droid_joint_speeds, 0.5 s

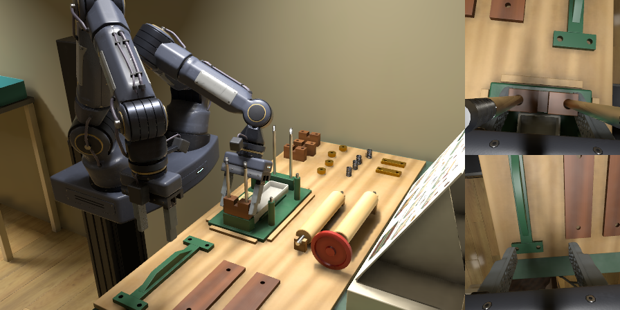R joints -26 25 -61 97 5 59 57, 417 -396 169, 0 0 -100, 100 0 0, 61. L joints -73 76 -68 97 85 70 69, 427 -124 81, -1 -46 -89, -100 0 1, 70. Torso joints 552. Base. Camera 995 -989 691, -50 76 -42, 84 54 -5

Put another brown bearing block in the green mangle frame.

[0.00, 0.00, 0.00, 0.00, 0.00, 0.00, 0.00, 0.45, -0.01, -0.02, -0.01, 0.00, -0.02, 0.00, 0.01, 0.23, 0.000, 0.000, 0.000, 0.000]
